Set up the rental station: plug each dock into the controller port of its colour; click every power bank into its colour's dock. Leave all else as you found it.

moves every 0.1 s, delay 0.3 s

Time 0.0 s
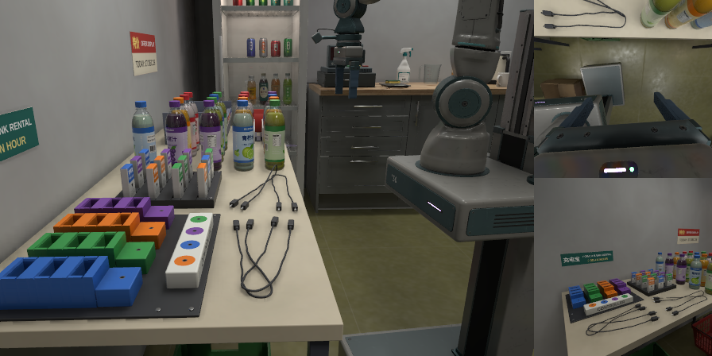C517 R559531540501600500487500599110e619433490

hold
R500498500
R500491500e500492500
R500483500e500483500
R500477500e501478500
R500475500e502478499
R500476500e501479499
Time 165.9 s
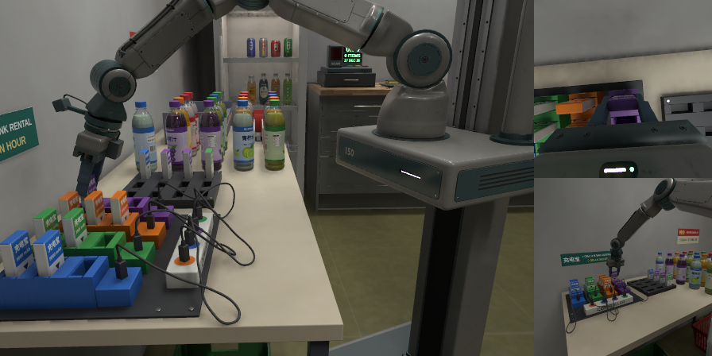C517 R409572452466594500498500600046e495466480

R500506500
R500500500
R500498500
hold
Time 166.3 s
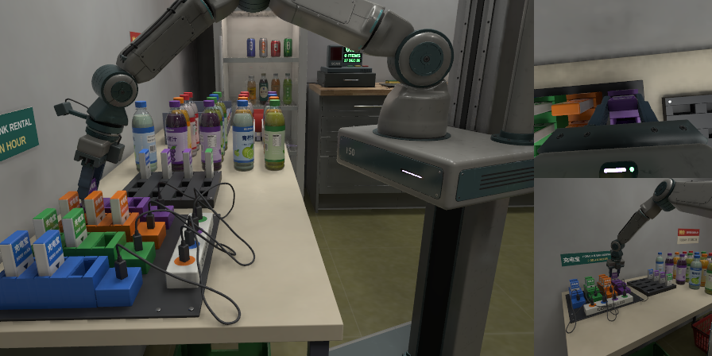C517 R409572452465594500498500600045e495466480

hold
R500498501500500499519
hold
hold
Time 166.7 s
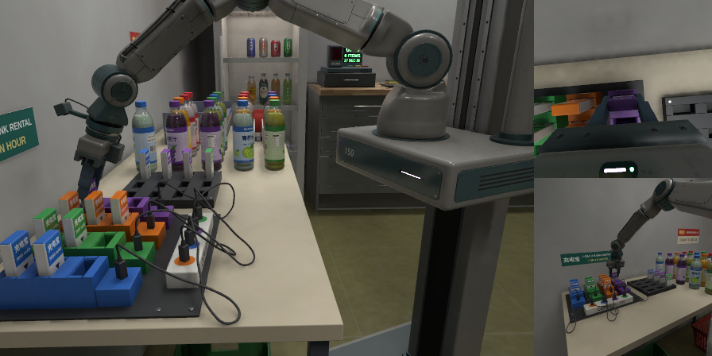C517 R409572452465594500498500600045e496466480

hold
R500494499
R500481500e504491505
R503473505e508484510
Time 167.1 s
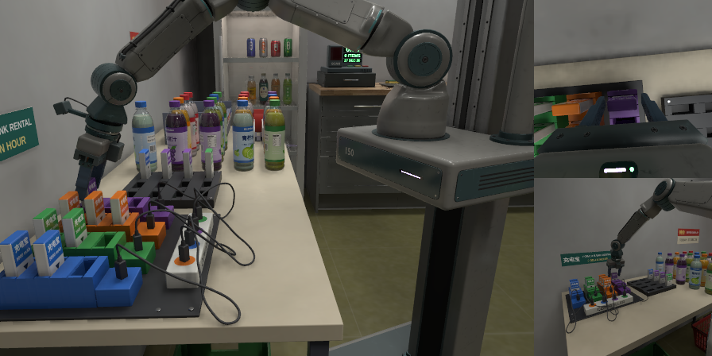C517 R409571452466594500498500600064e495466480

R509475513
R516481523
R524488534
R529494541
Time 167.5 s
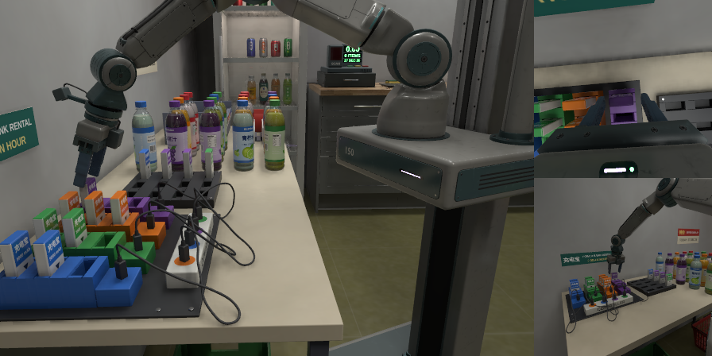C517 R410562455466594500498500600064e499460483

R530498543
R530500544
R531501544e521485528
R531501544
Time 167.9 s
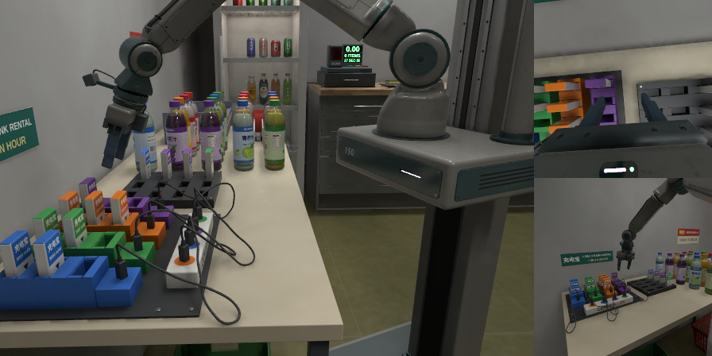C517 R422559471466594499498500600064e507449493

R530501544
R530502543
R531502543
R531501544
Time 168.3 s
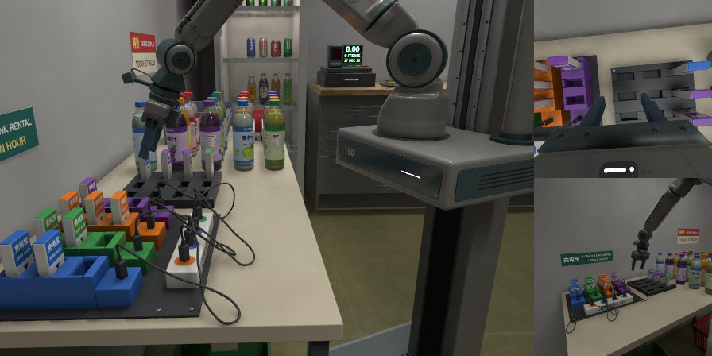C517 R435559490466594499498500600064e517442505

R530502544
R530504543
R529506543
R526506538e522503527
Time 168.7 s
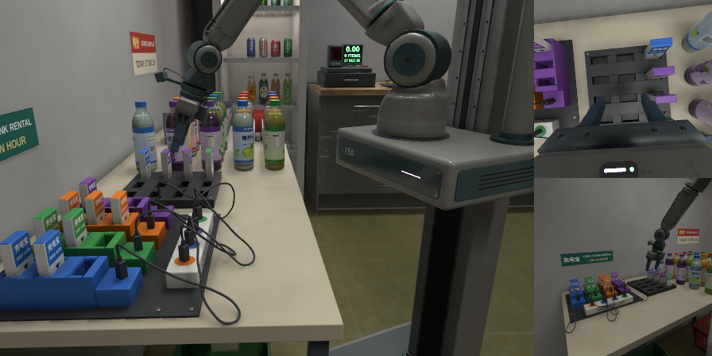C517 R449560509466594499498500600064e527439515

R521507530e518504522
R513505519e511503514
R506502507
hold
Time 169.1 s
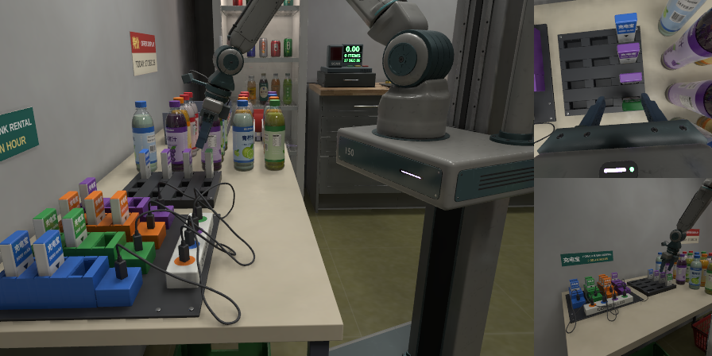C517 R461562525466594499498500600064e536439526

hold
hold
R500511500
R499522500
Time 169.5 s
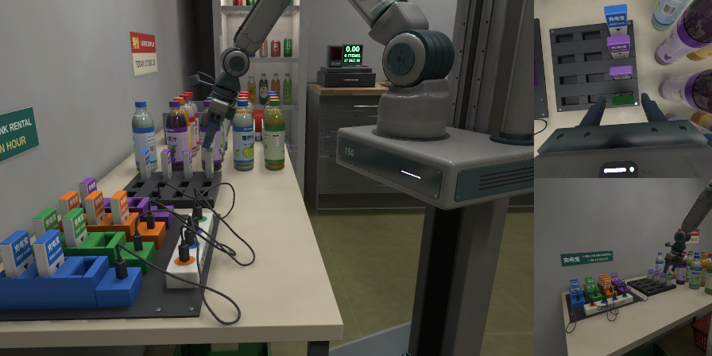C517 R462563527466594499498500600064e538440528

R499527500
R500523500
R501513500
hold
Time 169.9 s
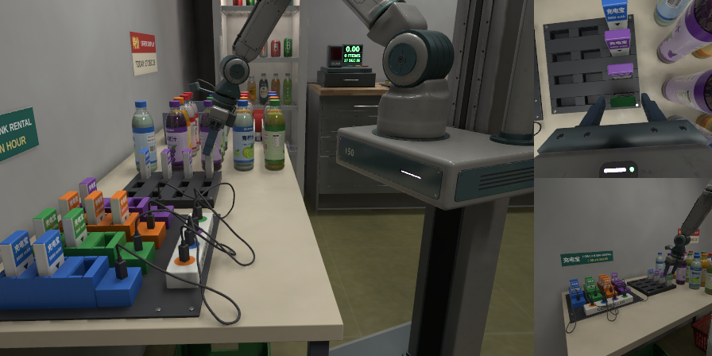C517 R462571527466594499498500600064e532443527

R500500500
R500500500500500500460
R500500500500500500460
R500500500500500500460
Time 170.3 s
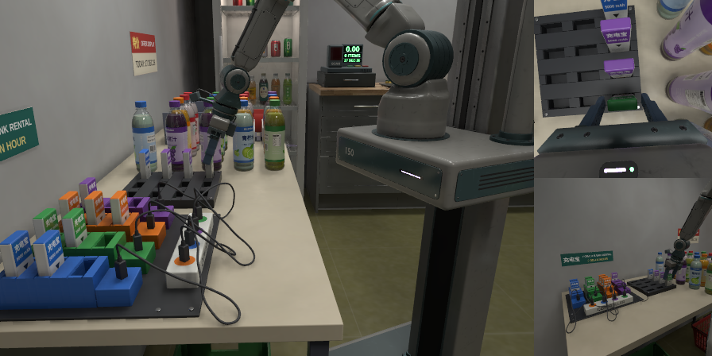C517 R462574527466594499498500600064e529445526

R500500500500500500490
R500500500500500500490
R500500500500500500490
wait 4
R500486500
R498473498
R493468488
